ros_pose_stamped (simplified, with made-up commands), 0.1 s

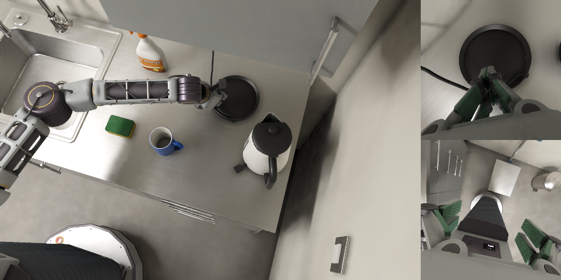R 351 23 1323, 0 0 -100, 0 -100 0, 112. L 515 865 971, 27 39 -88, 83 -55 1, 0. Camera 689 384 2035, -14 29 -95, 95 30 -5
right_pose: {position: {x: 0.3511, y: 0.0233, z: 1.3228}, orientation: {x: 1.000, y: 0.000, z: -0.001, w: 0.001}}
right_gripper: {position: 0.1119}
left_pose: {position: {x: 0.5149, y: 0.8653, z: 0.9711}, orientation: {x: -0.853, y: -0.460, z: -0.218, w: 0.112}}
left_gripper: {position: 0.0000}

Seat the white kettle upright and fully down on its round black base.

right_pose: {position: {x: 0.3512, y: 0.0230, z: 1.3228}, orientation: {x: 1.000, y: 0.000, z: -0.001, w: 0.001}}
left_pose: {position: {x: 0.5080, y: 0.8615, z: 0.9708}, orientation: {x: -0.852, y: -0.464, z: -0.214, w: 0.110}}
left_gripper: {position: 0.0002}
